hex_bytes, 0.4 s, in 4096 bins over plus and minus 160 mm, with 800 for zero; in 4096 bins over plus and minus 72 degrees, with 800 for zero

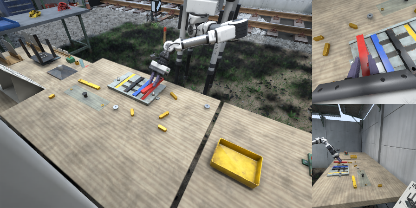R -21 536 728, -44 77 -46, -75 -3 66, 24. Base. Camera 615, 0 70 72, 100 0 0

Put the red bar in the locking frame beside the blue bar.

79E87D917876804773FFF800800800
